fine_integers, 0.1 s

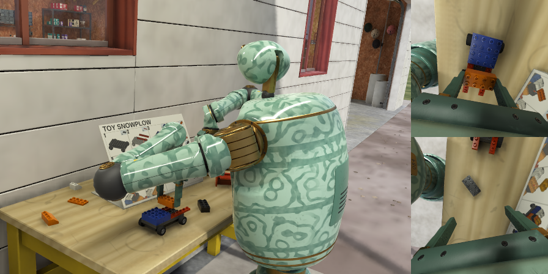R 361 -116 118, -4 17 -98, 95 30 1, 110. L 370 119 81, 1 0 -100, 99 -15 0, 63. Base. Camera -250 1097 590, 44 -86 -25, -88 -47 8
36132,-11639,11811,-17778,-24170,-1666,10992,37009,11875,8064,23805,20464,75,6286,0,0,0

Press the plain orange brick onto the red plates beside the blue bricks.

35655,-18040,11166,-16710,-24916,-1451,10992,36823,11719,6817,23764,20480,34,4998,-4,-4,2
